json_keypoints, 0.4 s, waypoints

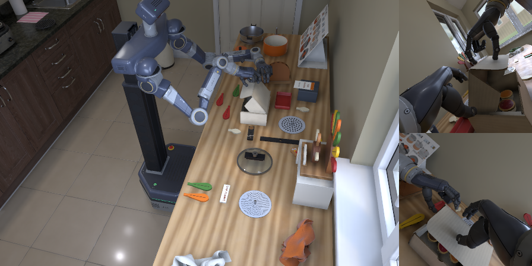R 552 67 201, 30 13 -95, 91 26 32, 48, tips 15 15 124, 23 78 125, 7 79 126, -10 40 66, -21 39 60. L 610 153 147, 25 -70 -67, -34 58 -74, 74, tips 15 -2 124, 24 -90 126, 7 -92 125, -10 -40 66, -21 -39 60. Base. Camera 732 -1437 1279, -24 68 -69, 96 25 -8
{"right": {"points": [516.4, 51.1, 314.0, 520.9, 58.3, 189.6, 583.0, 76.0, 211.5], "thumb": [14.7, 15.5, 124.3], "index": [23.3, 78.4, 125.2], "middle": [6.5, 79.0, 125.7], "ring": [-10.0, 40.0, 65.8], "little": [-21.3, 39.4, 59.5]}, "left": {"points": [579.5, 236.8, 226.9, 593.7, 179.9, 112.1, 625.8, 125.3, 181.7], "thumb": [14.9, -2.1, 124.4], "index": [23.9, -89.9, 125.7], "middle": [6.6, -92.4, 125.4], "ring": [-10.1, -40.4, 66.0], "little": [-21.5, -39.2, 59.8]}, "base": [0.0, 0.0, 0.000]}

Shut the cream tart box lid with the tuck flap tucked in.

{"right": {"points": [513.9, 50.9, 307.9, 519.7, 57.5, 183.4, 582.0, 75.5, 206.2], "thumb": [15.3, 15.2, 124.5], "index": [23.4, 78.6, 125.2], "middle": [6.5, 79.2, 125.8], "ring": [-9.7, 40.4, 65.6], "little": [-21.4, 38.8, 58.9]}, "left": {"points": [631.2, 212.1, 218.4, 624.8, 187.1, 91.7, 663.8, 114.2, 140.6], "thumb": [14.9, -1.1, 124.3], "index": [23.3, -91.8, 125.0], "ring": [-10.2, -40.7, 66.1], "little": [-20.7, -38.6, 59.8]}, "base": [-0.1, 0.0, 0.000]}
